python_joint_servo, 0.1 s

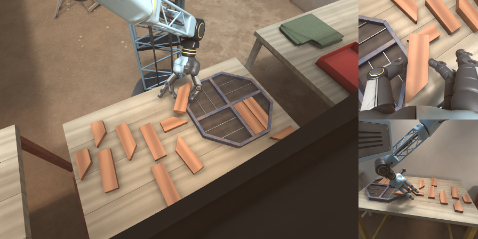R joints 25 85 32 137 27 -83 67, 489 31 889, 53 -24 -81, -39 -92 2, 49, tips 0 -37 176, 30 99 175, 0 35 178, -30 99 175. Torso joints 787. Base. Camera 983 -105 1586, -47 12 -88, 22 97 1
arm.servo_j([0.429, 1.490, 0.561, 2.394, 0.476, -1.450, 1.170])
arm.gripper.move(0.049)
arm.move_thumb(0.000, -0.037, 0.176)
arm.move_index(0.030, 0.099, 0.175)
arm.move_middle(0.000, 0.035, 0.178)
arm.move_ring(-0.030, 0.099, 0.175)
torso.move(0.787)
base.move(0.000, 0.000, 0.000)

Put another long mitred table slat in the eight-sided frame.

arm.servo_j([0.383, 1.474, 0.531, 2.406, 0.391, -1.405, 1.105])
arm.gripper.move(0.034)
arm.move_thumb(0.000, -0.010, 0.167)
arm.move_middle(0.000, -0.005, 0.162)
